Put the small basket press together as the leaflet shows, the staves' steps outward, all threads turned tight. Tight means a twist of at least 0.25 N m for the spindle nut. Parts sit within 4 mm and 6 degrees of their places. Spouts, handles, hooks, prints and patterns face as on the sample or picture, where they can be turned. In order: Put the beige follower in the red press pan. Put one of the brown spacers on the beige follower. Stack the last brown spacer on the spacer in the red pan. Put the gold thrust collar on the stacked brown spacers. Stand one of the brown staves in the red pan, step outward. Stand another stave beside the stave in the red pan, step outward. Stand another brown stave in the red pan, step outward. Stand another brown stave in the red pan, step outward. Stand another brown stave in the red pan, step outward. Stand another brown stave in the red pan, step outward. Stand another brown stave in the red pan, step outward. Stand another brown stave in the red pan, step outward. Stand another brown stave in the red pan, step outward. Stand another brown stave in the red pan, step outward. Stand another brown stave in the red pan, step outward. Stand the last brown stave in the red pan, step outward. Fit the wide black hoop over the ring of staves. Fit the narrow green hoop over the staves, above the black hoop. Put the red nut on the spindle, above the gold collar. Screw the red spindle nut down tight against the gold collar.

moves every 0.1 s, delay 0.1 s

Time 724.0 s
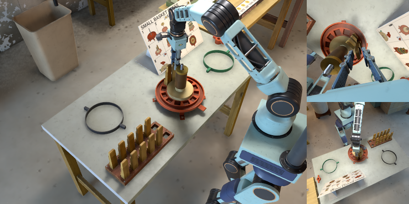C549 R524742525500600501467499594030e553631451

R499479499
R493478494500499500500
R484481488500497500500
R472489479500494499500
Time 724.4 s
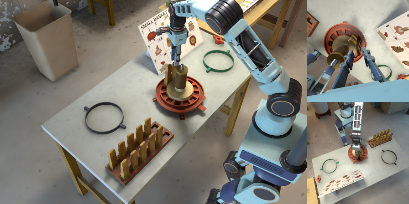C549 R522734523499600501466498594030e555627448

R462497470499491499500e489503482
R461503460499491500500e489502478
R466506454500493500500e493497474
R476507447500492500500e500492471
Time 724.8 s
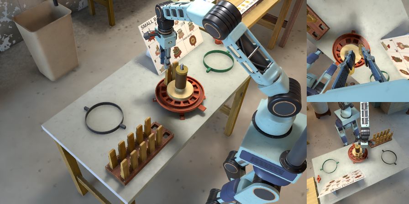C549 R507733508500600501455499589030e551627439

R485507443500491500500e505488469
R492507441499491501500e509486469
R497507440499491501500
R500507440499491500500
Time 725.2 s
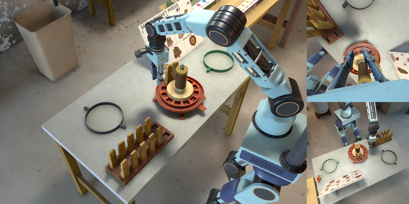C549 R502736483499600501444499583030e555621425

R502507440499491499500
R503508439499491499500
R503509440500491500500
R504510442500490500500e511494476
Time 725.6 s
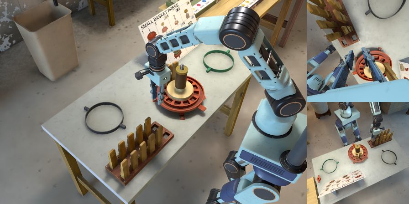C549 R503739457499600500433499575030e562616415

R503512445499490500500e507497478
R502515456499493500500
R502518470499497500500
R501520486499499500500
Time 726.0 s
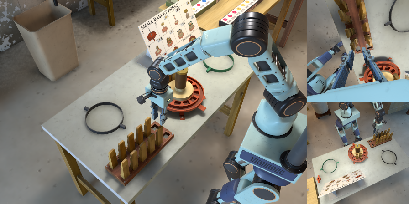C549 R505745435499600500425499566030e563616407

R500521496
R500518500
R500513500
hold
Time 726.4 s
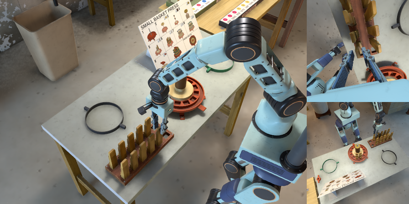C549 R504753433499600500425499566030e559619407

hold
hold
R500500500
R500500500500500500470
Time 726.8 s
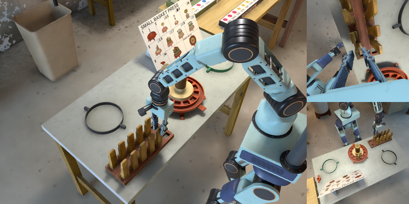C549 R505754433499600500425500566030e558619407

hold
hold
hold
hold
